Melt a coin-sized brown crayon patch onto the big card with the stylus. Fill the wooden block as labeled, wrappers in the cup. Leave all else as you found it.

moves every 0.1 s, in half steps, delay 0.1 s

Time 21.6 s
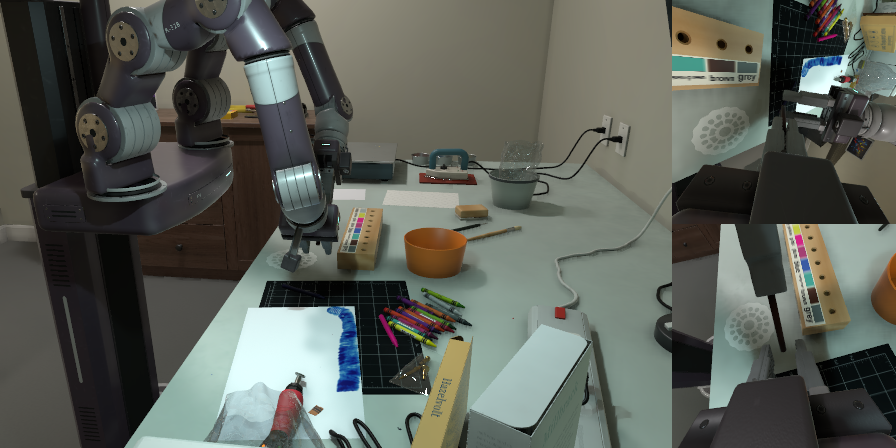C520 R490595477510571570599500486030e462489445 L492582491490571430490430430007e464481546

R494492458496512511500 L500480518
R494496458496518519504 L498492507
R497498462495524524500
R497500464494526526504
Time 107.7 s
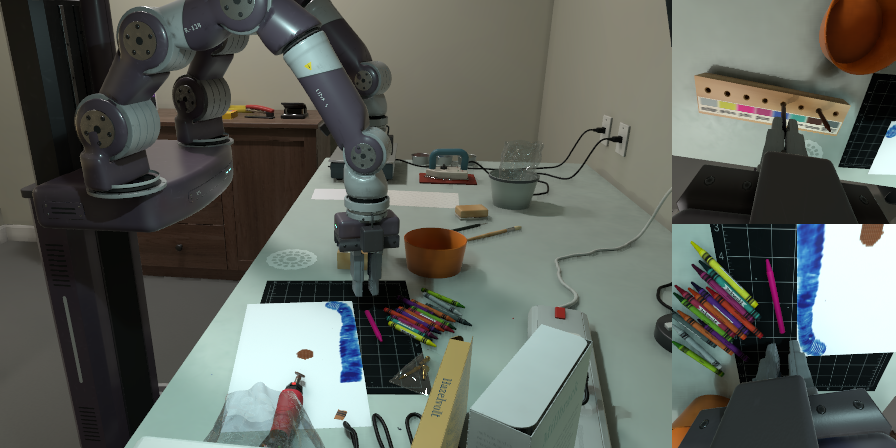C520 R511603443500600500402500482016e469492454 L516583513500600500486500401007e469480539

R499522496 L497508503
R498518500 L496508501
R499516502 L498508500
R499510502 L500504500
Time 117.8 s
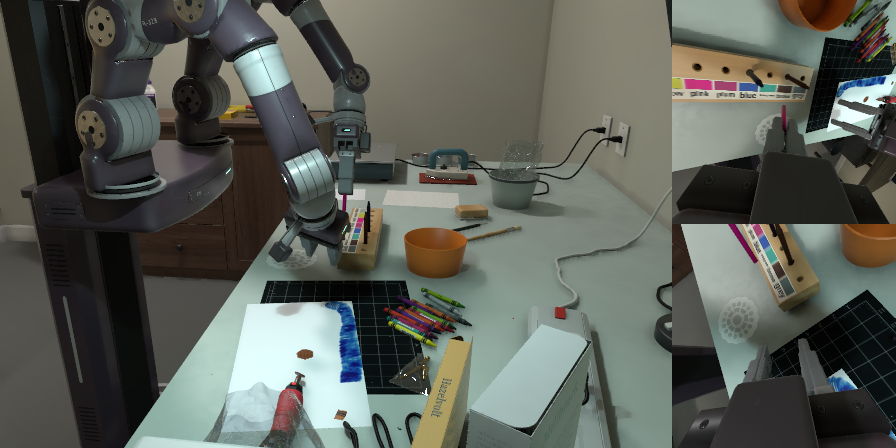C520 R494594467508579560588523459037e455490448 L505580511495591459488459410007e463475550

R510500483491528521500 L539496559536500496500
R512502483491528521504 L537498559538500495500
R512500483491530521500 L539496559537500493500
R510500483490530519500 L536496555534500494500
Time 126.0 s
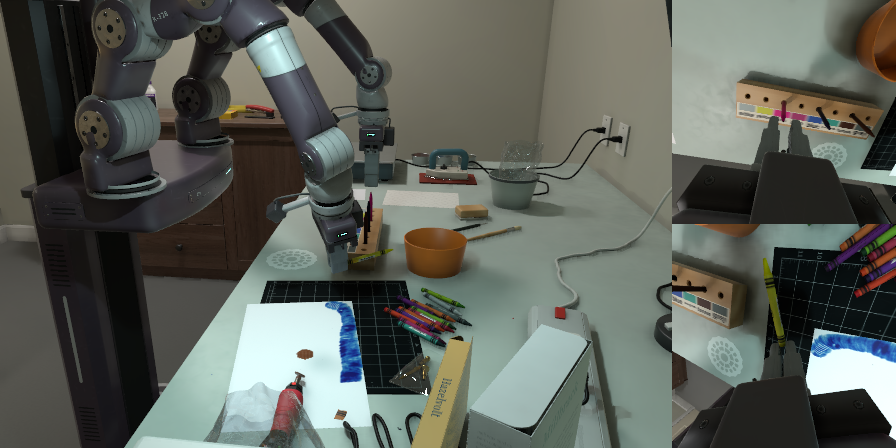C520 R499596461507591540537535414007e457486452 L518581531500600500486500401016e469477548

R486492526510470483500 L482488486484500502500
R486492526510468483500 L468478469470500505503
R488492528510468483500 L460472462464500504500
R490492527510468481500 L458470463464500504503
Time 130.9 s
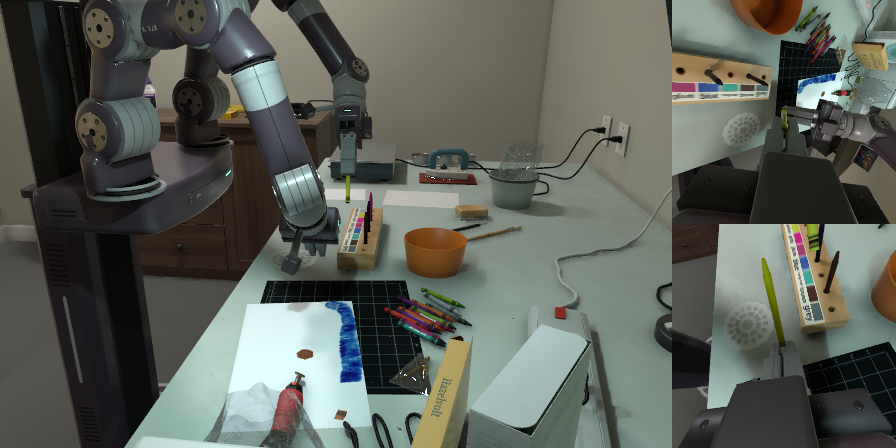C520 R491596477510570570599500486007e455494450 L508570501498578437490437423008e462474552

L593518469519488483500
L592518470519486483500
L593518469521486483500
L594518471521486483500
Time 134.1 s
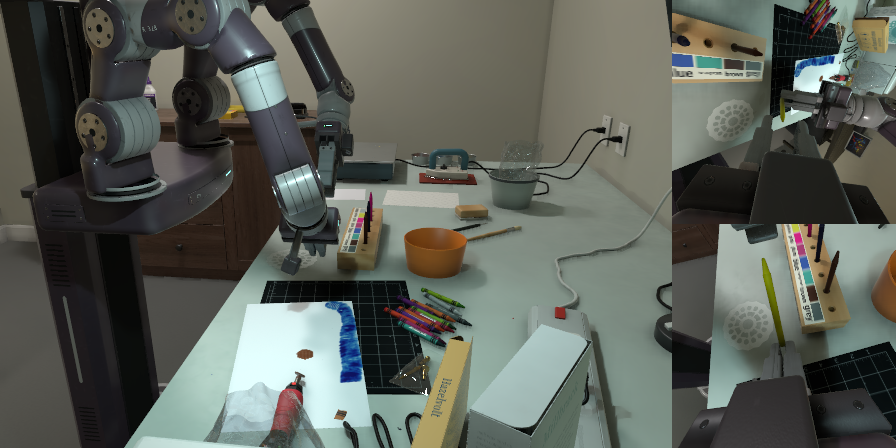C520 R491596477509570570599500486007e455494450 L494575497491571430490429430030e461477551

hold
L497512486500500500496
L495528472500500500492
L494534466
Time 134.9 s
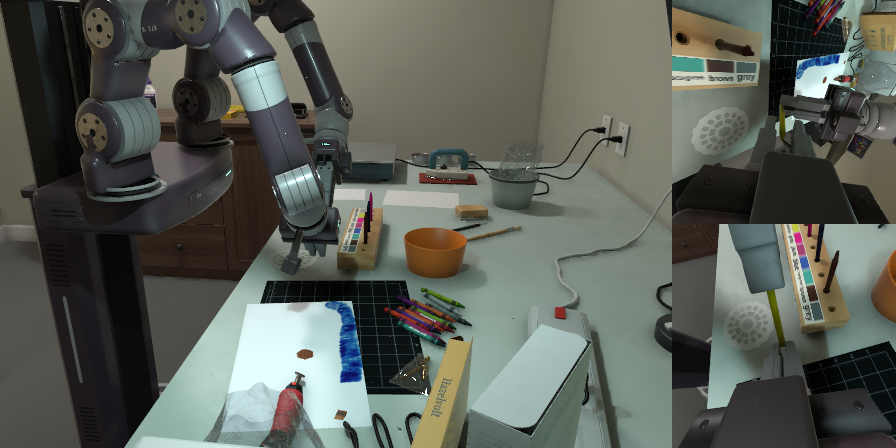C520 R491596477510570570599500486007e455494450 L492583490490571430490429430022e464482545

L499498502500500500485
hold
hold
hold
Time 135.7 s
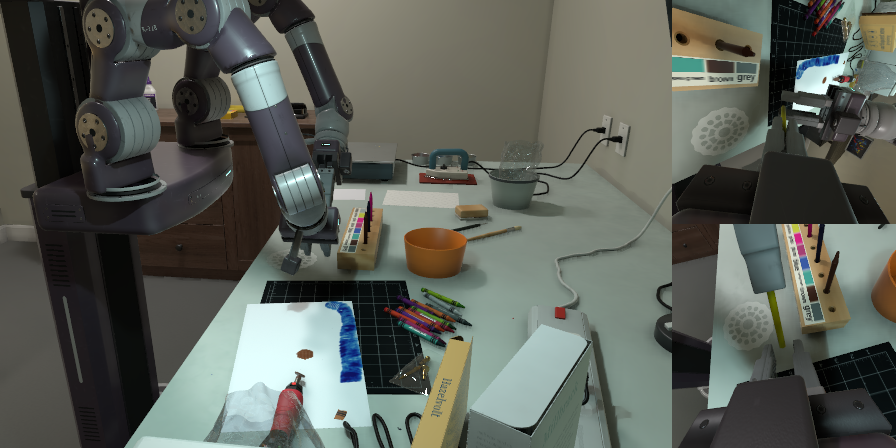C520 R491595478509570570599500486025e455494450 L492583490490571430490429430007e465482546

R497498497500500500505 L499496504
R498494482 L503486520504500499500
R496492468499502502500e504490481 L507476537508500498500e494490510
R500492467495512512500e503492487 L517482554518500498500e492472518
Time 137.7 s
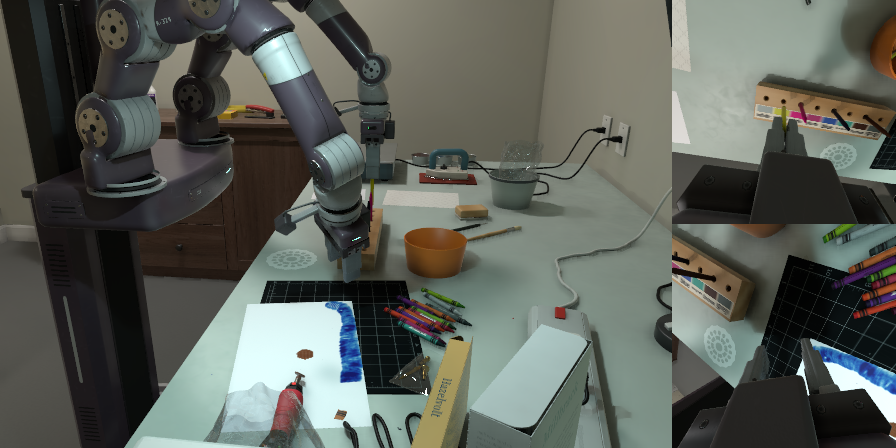C520 R503595456506591542542536417044e460489448 L519579539500600500486500401007e468475552

R514500482489532515504 L500500500
R514500482489532515500
R514500482489532513500
R514498480488534511500
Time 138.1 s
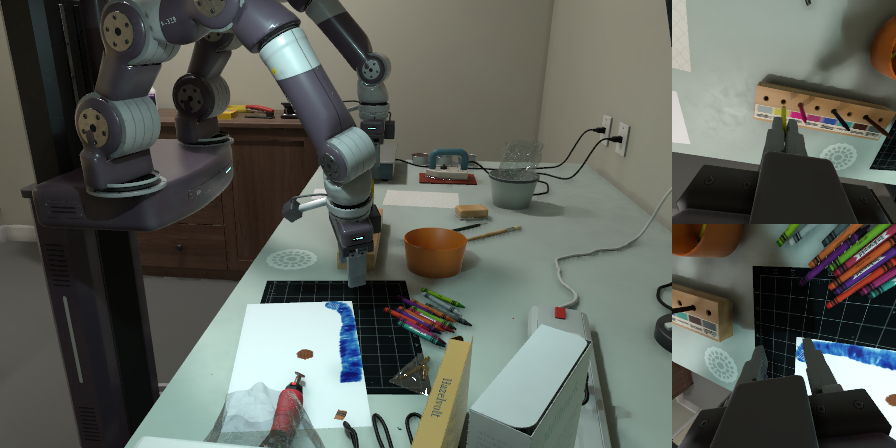C520 R506596452504594534517532407048e462489449 L520579539501600500486500401007e468475552

R514498480488534511504
R514500482488534511500
R514500482490534511500
R514498482490534511500
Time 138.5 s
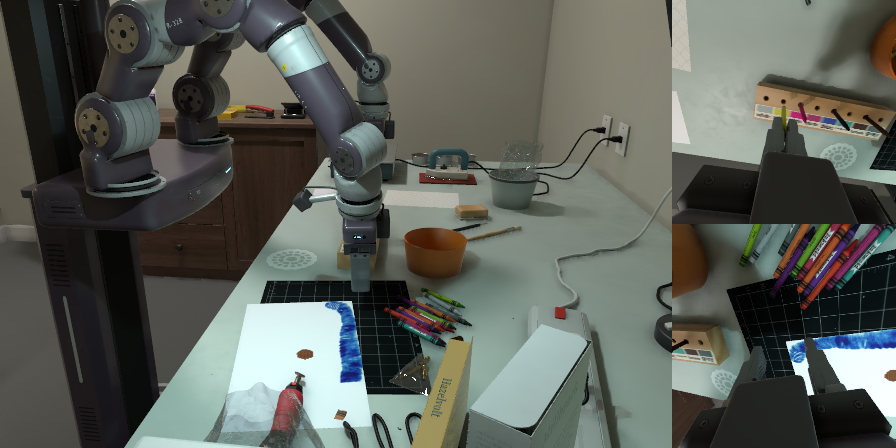C520 R510596447504597525490525404052e464489450 L519579539501600500486500401007e468475552

R514498482488534509503
R514498480487534507500
R514500480487534507500
R514498480487536507500
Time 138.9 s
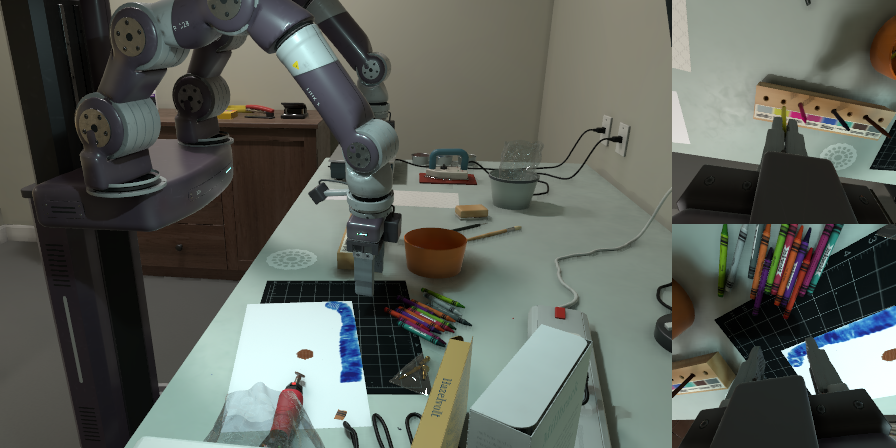C520 R513596443502599516464516408055e466490450 L519579539501600500486500401007e468475552

R514498482489534505504
R514498482488534503500
R514498482486536503500
R514498482486536503500
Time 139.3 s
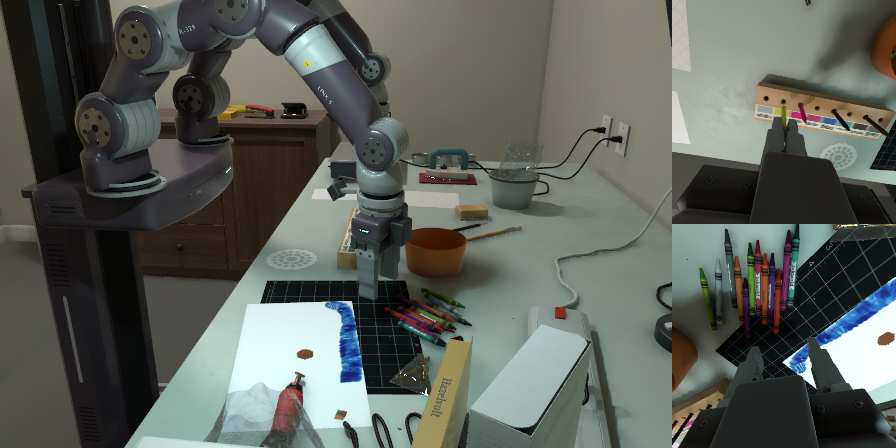C520 R516596439501600508443507418059e467491451 L519579539501600500486500401007e468475552

R512498483488532503500
R507498488494520501500
hold
hold
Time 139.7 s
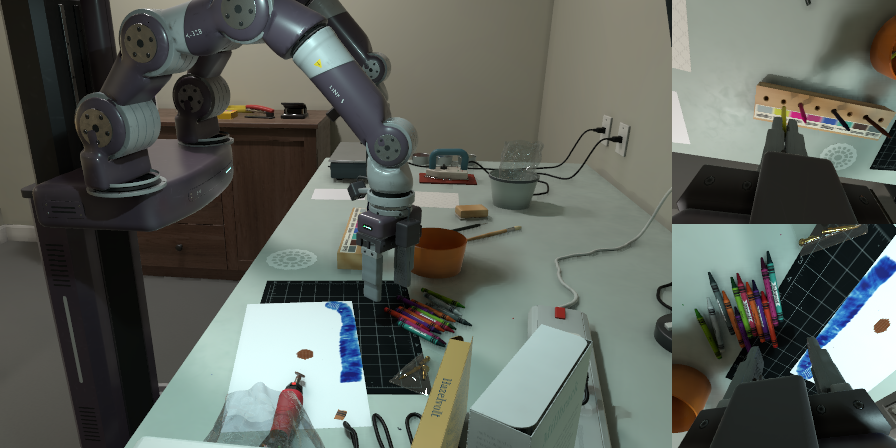C520 R519596436500600501426500433059e469493451 L520579539501600500486500401007e468475552

hold
R499518502498500500468 L499512502
R499536502498500500460 L499524502
R499542502500500500460 L499526502
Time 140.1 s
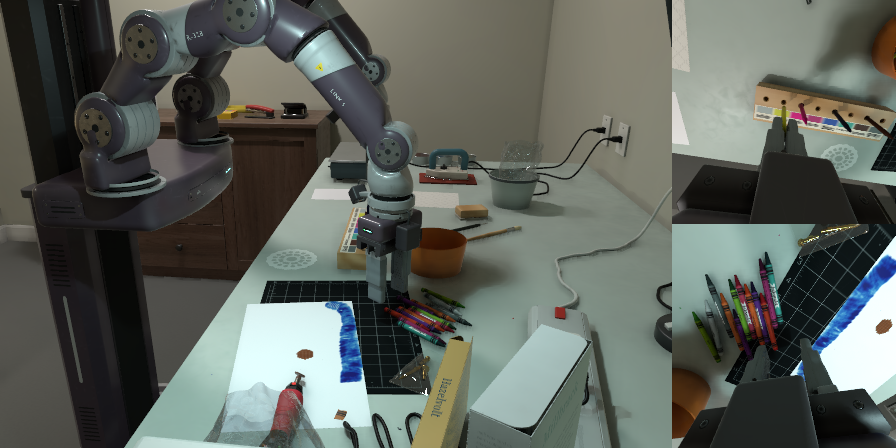C520 R519600436499600500426499433018e471495451 L519582539500600500486500401007e470476552

R499536502500498498482 L500520500
R497528503 L498514500
R496520501 L498510500
R498516500 L498508500
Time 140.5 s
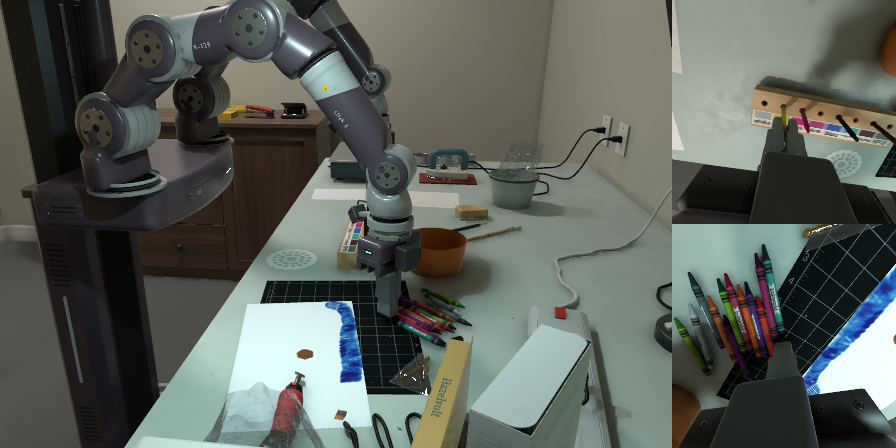C520 R519607436500600500427500432000e473499451 L520586539500600500486500401007e471478551

R498516500 L498508500
hold
hold
hold
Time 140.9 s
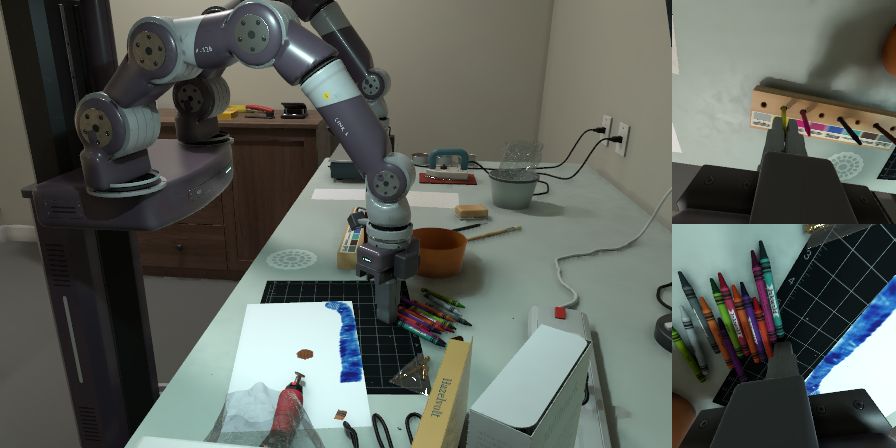C520 R519609436500600500426500432000e473501451 L519587539500600500486500401007e472478551

R498498500500500500514 L498506500
R498498500500500500512 L498516500
L498518500
R500498500 L498516500500500500509
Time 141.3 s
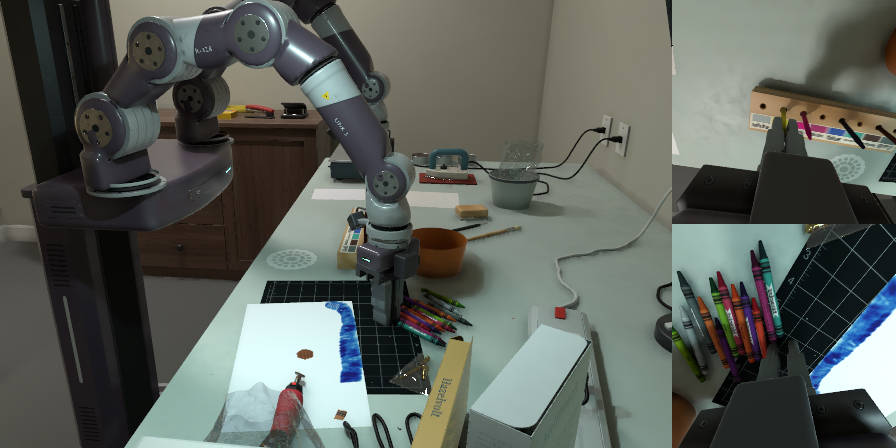C520 R519609436500600500427500432012e473501451 L519590539500600500486500401007e473480551

R505496495
R512498489 L500498502
R513498485 L500480502
R511498485500500500494 L498464500
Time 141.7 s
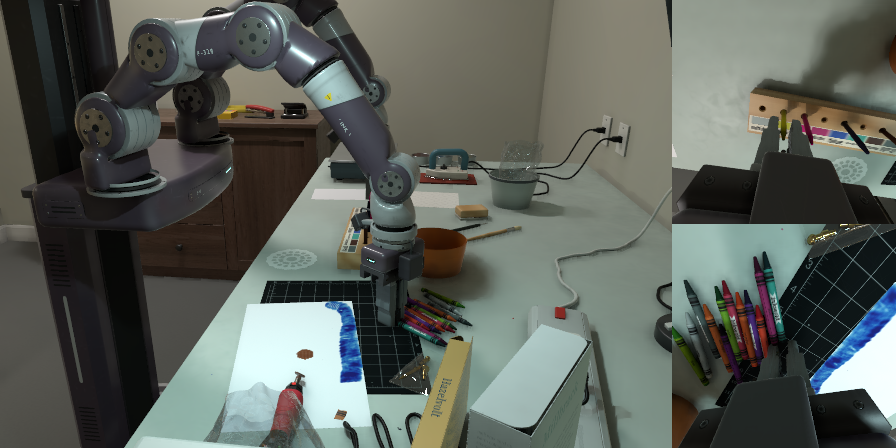C520 R521609434500600500427500432012e474502450 L519591539500600500486500401016e474481551

L496454501
L496458501
L498472500
R500498500
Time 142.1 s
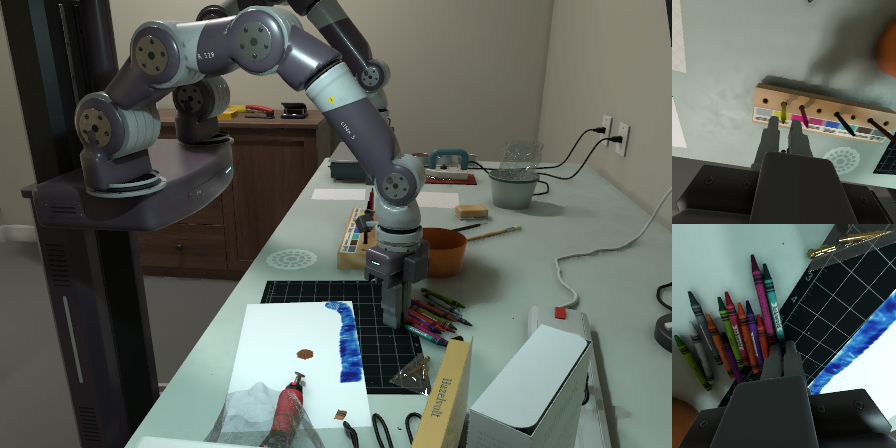C520 R522609433500600500427500432007e474503449 L519582539501600500486500401016e470476552

hold
hold
hold
hold
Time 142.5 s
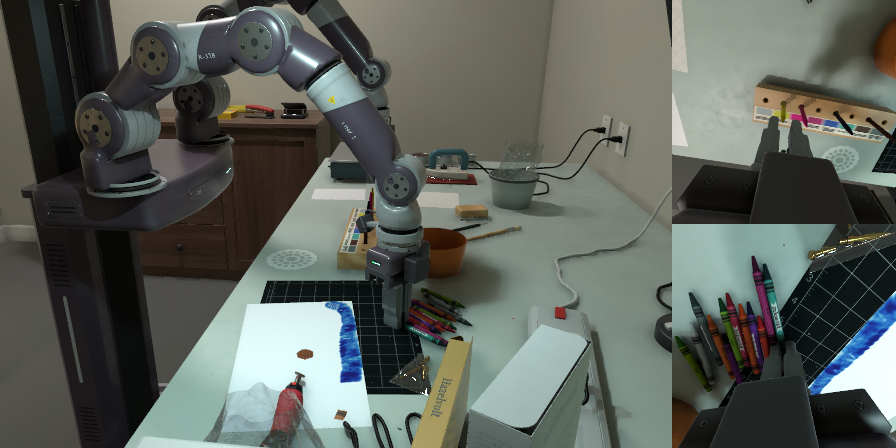C520 R522609433500600500427500432007e474503449 L520582539500600500486500401016e469476552

R497474503
R495454505502498500500
R490456511506488499500
R484470518508478498500
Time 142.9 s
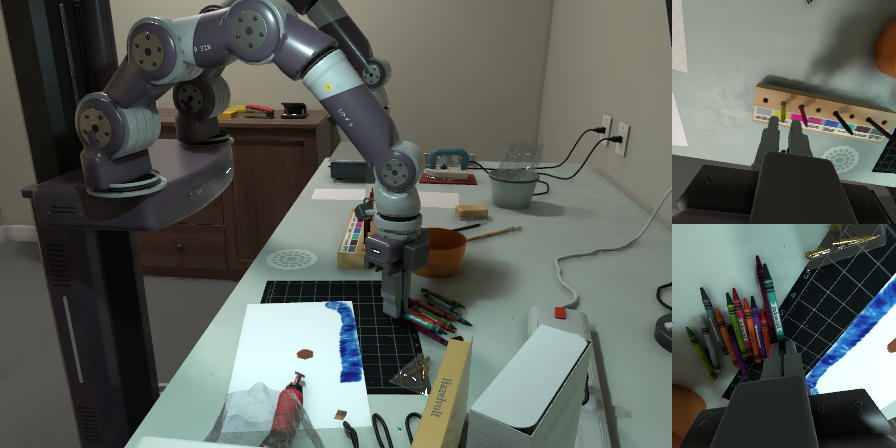C520 R521602434501600501429502430007e472498449 L519582539500600500486500401016e469476552

R477482526510470498500
R474490529512466497500
R474492529514464497500
R474494529513464495500
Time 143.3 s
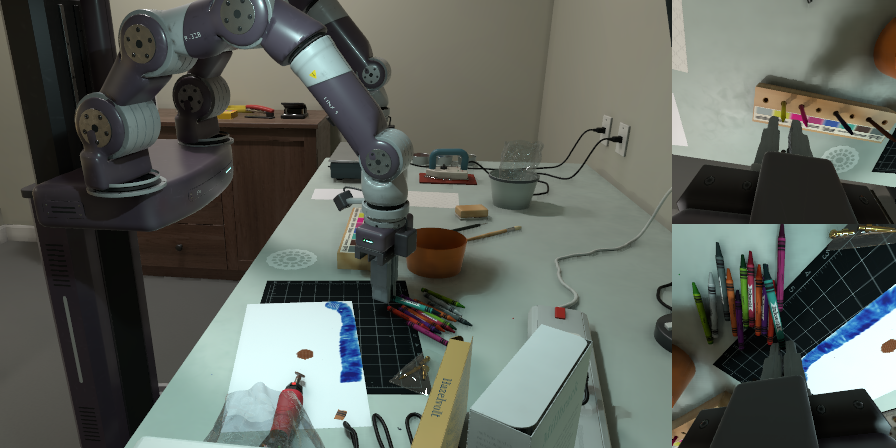C520 R517600439502600509446508416007e469494450 L519582539500600500486500401016e469476552

R474494529511464493500
R473492531511464493500
R474492531513466493500
R474492529513466493500
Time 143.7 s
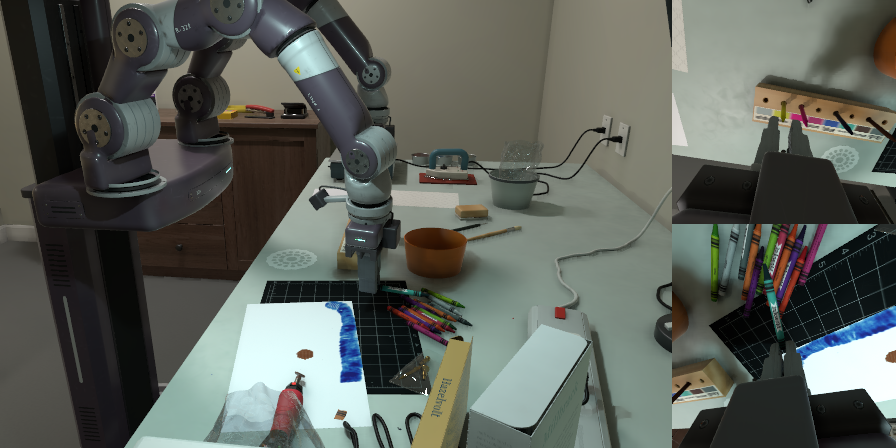C520 R512599445503598517470517406007e466491450 L519582539500600500486500401016e469476552

R474492529512466491500
R474492529512466489500
R476492528511466487500
R478492528511466487500
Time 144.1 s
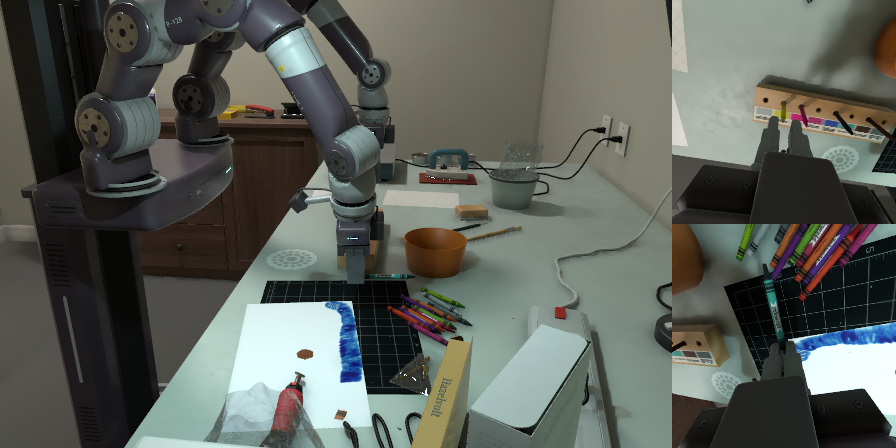C520 R506597451505596527497527404007e463488451 L519582539500600500486500401016e469476552

R480494529511466487500
R480492529511466487500
R480492529511466485500
R480492529511468485500
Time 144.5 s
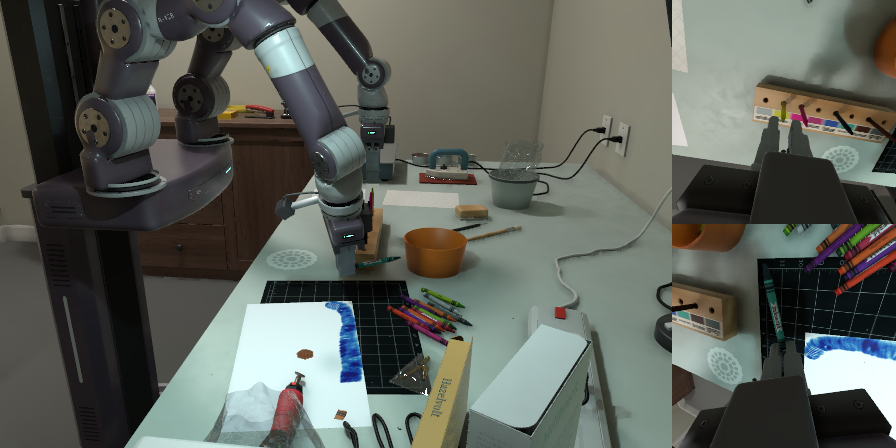C520 R502596457506593536524533409007e460487451 L520582539500600500486500401016e469476552

R482492527511468485500
R484492527510468483500 L496496499496500501503
R484492528510468483500 L483488479484500502500
R484492528508468484500 L465478459472500503503
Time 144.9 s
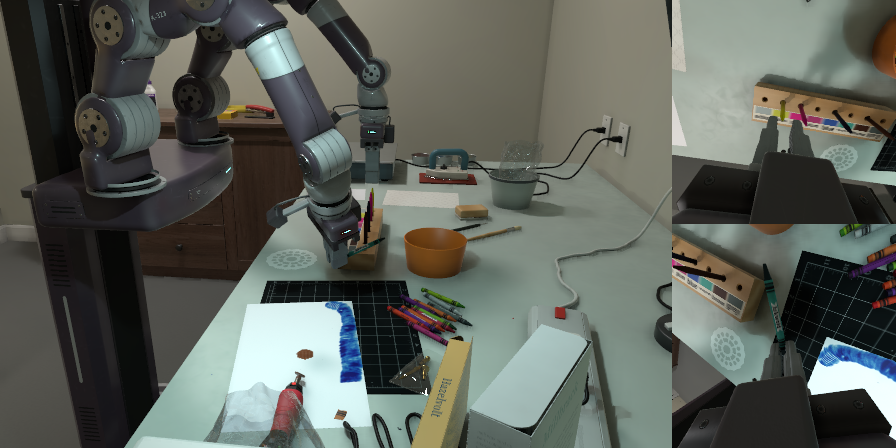C520 R499595463508589544549535420007e457487452 L519581538500600498486498401019e469476552

R486492526510468483500 L459472450466500504500
R486492526510468481500 L459468448463500507503
R488492526510470481500 L459468448461502507500
R488492528510470481500 L458468446460502505503
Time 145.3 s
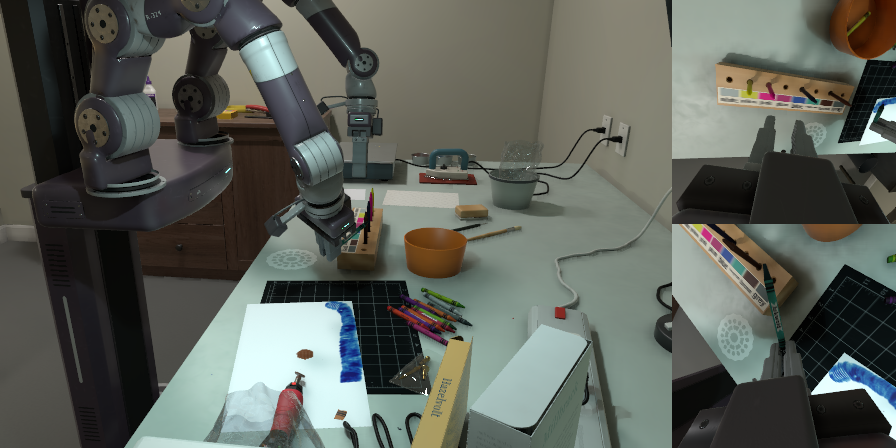C520 R496594469508585552571532437007e456487452 L511575528497596474487474404024e464472554

R490492527509470479500 L456468447462500505500
R490492527511470477500 L457468451462500505503
R490490527511472477500 L459466450462500505500
R490490527509472477500 L461466450463500507500
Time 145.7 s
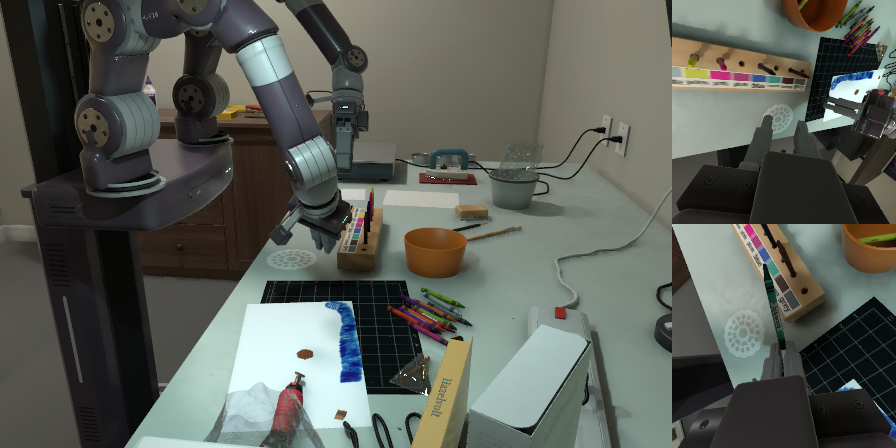C520 R494592476508579561589521460007e454488453 L501568515494584446488446417030e457469557

R490492525509474477500 L461474450466502506500
R490492525510474475500 L466486453470502503500
R490492525510474475500 L475510457480500503500
R490492525509476477500 L487526464490500502503
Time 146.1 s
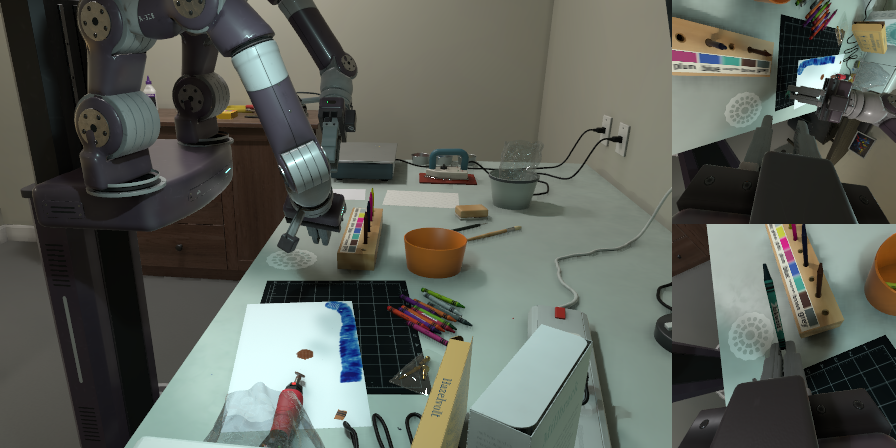C520 R492590481509573568598506480007e453489454 L495566505491572431490431429030e457470556

R494494516505486485500 L493522479
hold
hold
L498498500
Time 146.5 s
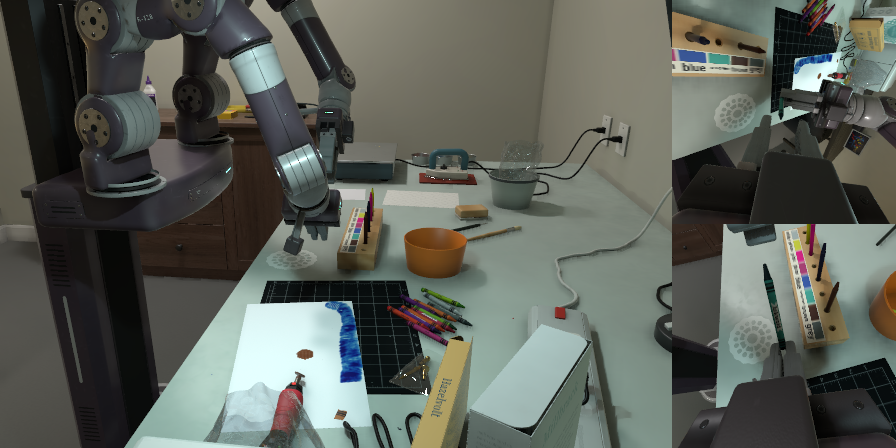C520 R491590483510571570599500486007e452490455 L494569502490571430490429430033e459472554

hold
hold
hold
hold
L497516486500500500494
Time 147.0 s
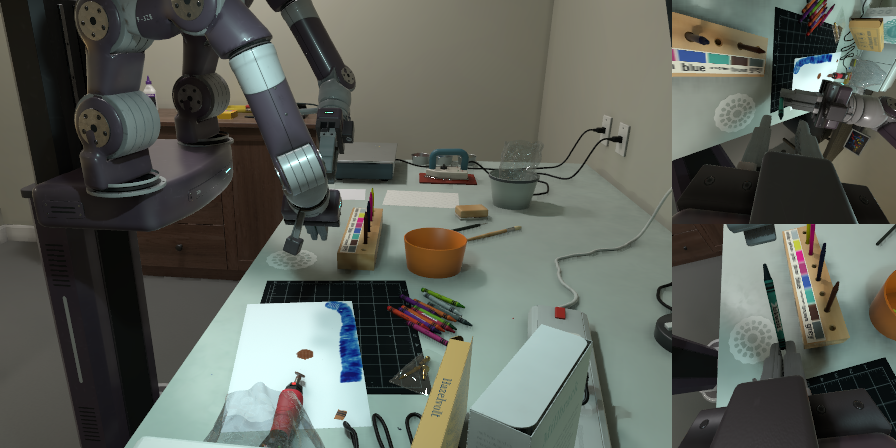C520 R491590483510571570599500486007e452490454 L494569502490571430490429430033e459472554

L495532470500500500489
L494538466
L494538468
L495522481
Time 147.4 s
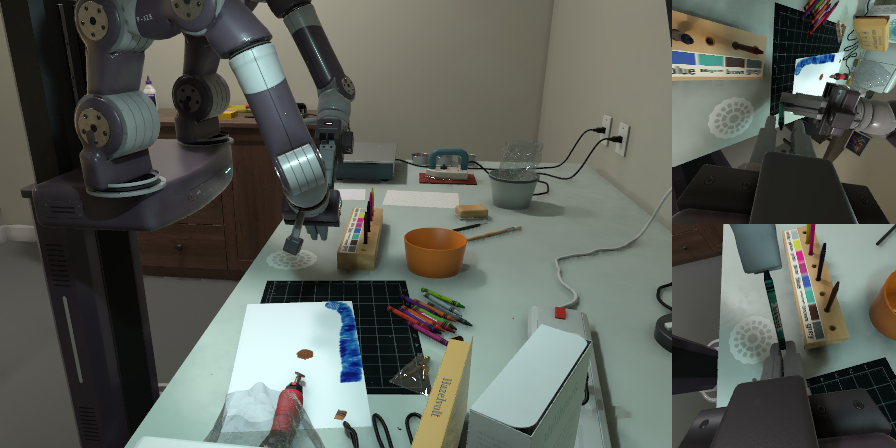C520 R491590483510571570599500486007e452490454 L493575497490571430490430430022e462476551

L497506495
hold
L499498502500498498485
hold
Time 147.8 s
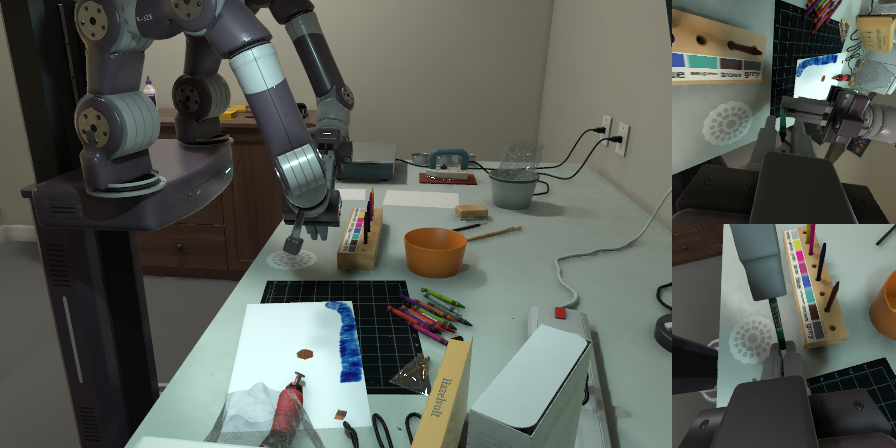C520 R491590483510571570599500486007e452490454 L493578495490571430490429430022e464478549

L498498500500500500500
hold
L498498500498500500497
L499494504
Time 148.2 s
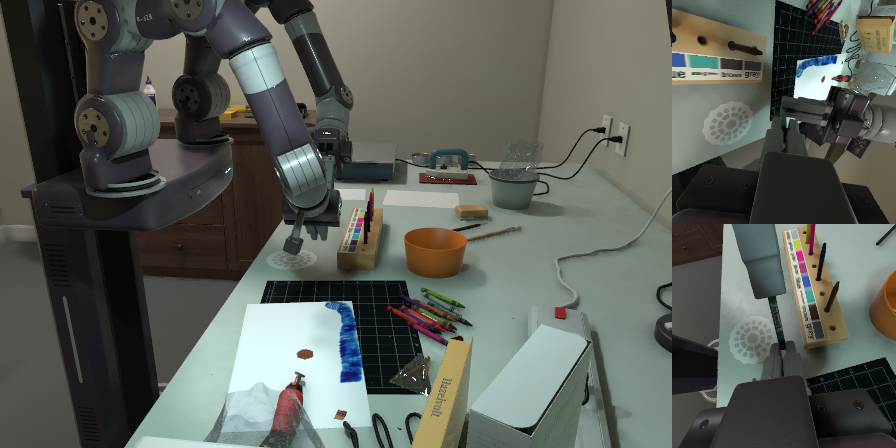C520 R491590483510571570599500486007e452490454 L493578495491571430490430430008e464478549

L500490508
L500488510
R498500500 L501488512
R499506494 L500482518500500500500
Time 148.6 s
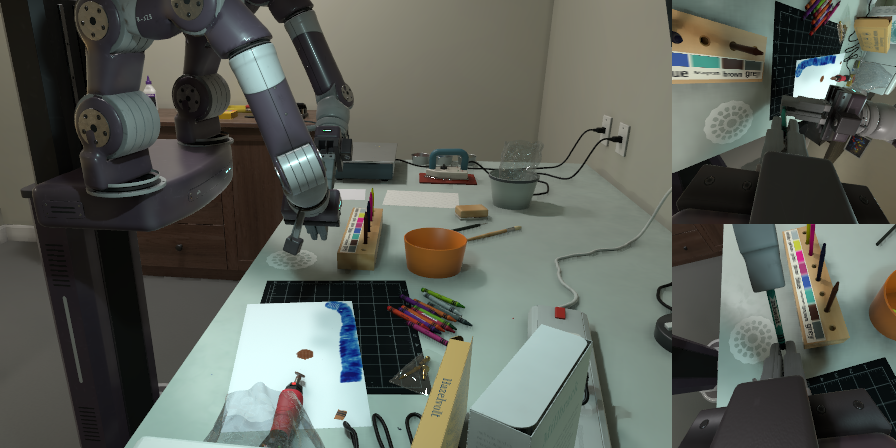C520 R491590483510571570599500486007e452490454 L493577496491571430491429430008e463477550

R497514486 L501476522
R496516484 L500474525
R496516482500500500500 L500472527
R496516482 L500474527
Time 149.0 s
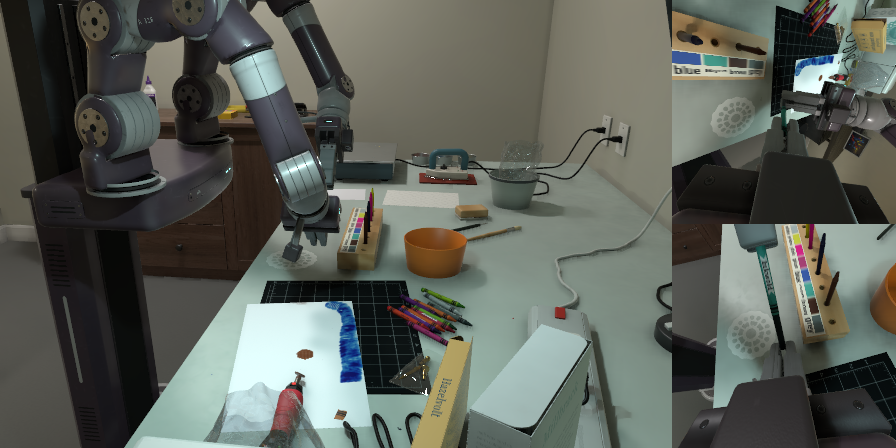C520 R491593480510571570599500486007e454493452 L494572501491571430491429430008e460473554

R497516486e513510485 L502476524e492494510
R498508492 L500480518
R497502497 L507488511502500500500
L537502493509496494500
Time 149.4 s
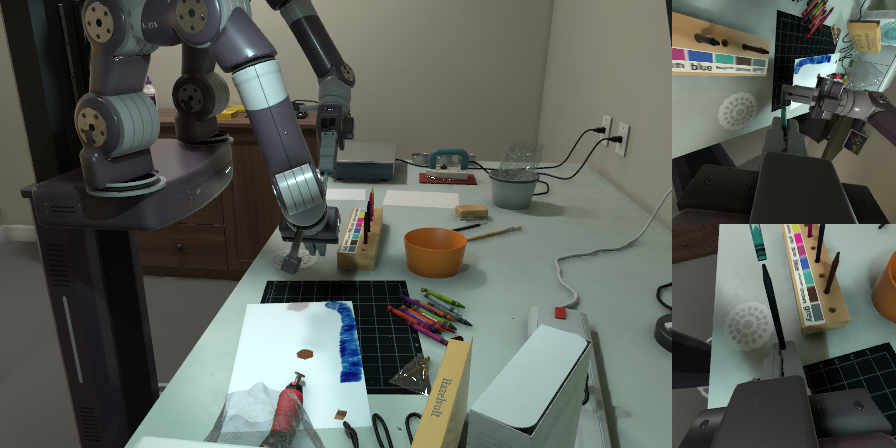C520 R491596478510571570599500486007e455494450 L494567505491570430491429430008e458471556

L571514477516492488500
L587518469520490487500
L590518470519488485500
L590518470519486483500
